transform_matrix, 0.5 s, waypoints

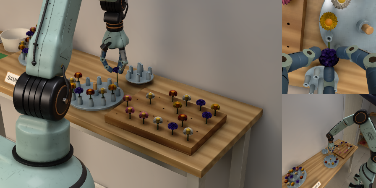R 438 130 975, 0 -1 -100, 28 96 -1, 27, tips 0 -22 147, 18 10 147, -19 11 146. Base. Camera -748 -852 1713, 70 52 -48, 59 -81 -1
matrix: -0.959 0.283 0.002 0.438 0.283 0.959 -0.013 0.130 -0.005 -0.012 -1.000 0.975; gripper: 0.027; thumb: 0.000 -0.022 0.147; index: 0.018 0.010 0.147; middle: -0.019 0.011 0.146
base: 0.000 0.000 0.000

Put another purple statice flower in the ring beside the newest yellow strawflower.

matrix: -0.959 0.282 0.029 0.436 0.282 0.959 -0.005 0.129 -0.029 0.004 -1.000 0.962; gripper: 0.012; thumb: 0.000 -0.018 0.145; index: 0.013 0.007 0.144; middle: -0.015 0.008 0.144
